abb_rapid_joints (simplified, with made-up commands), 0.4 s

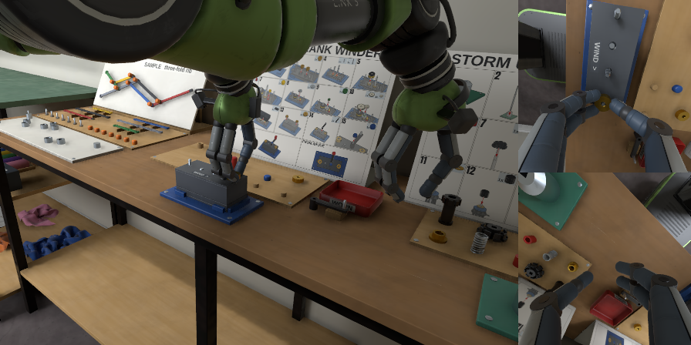R joints 11 -9 105 -25 -64 -139, 450 -334 109, 1 0 -100, -68 73 0, 31, tips 0 -25 145, 12 23 146, -12 23 146. L joints -48 0 90 -32 -67 -123, 404 -56 75, -2 1 -100, 100 4 -2, 12, tips 0 15 143, 12 -14 145, -12 -14 145. Torso joints 720. Base. Camera -50 -405 302, 78 51 -37, 56 -82 5
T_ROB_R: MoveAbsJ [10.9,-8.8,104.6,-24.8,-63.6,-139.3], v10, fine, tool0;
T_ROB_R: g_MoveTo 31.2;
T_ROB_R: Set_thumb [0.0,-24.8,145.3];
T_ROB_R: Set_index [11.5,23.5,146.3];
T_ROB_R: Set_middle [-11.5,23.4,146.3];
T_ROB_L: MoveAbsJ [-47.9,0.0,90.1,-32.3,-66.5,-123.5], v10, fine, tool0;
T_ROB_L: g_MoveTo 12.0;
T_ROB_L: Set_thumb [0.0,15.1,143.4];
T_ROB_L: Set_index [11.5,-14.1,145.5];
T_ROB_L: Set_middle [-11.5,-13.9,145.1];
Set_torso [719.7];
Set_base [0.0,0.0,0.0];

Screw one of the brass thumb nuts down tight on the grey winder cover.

T_ROB_R: Set_thumb [0.0,-25.0,145.3];
T_ROB_R: Set_index [11.5,23.4,146.3];
T_ROB_R: Set_middle [-11.5,23.4,146.2];
T_ROB_L: MoveAbsJ [-42.2,-3.8,94.1,-8.2,-50.9,-167.5], v300, fine, tool0;
T_ROB_L: g_MoveTo 0.0;
T_ROB_L: Set_thumb [0.0,2.7,139.1];
T_ROB_L: Set_index [11.5,-4.6,142.0];
T_ROB_L: Set_middle [-11.5,-5.5,141.9];
Set_base [-0.2,0.0,0.0];
